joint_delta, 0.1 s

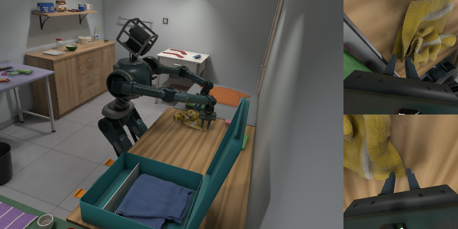R joints 84 -15 -103 26 -78 80 -69, 566 60 803, -5 4 -100, 94 33 -3, 31. L joints 70 55 -76 89 -76 89 -6, 444 254 832, -25 -34 -91, -56 -71 42, 25. Torso joints 323. Base. Camera 808 -1490 1646, -27 85 -45, 93 35 9

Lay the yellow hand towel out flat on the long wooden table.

R493496498490498495495500 L490500497510493486506500 B500500500
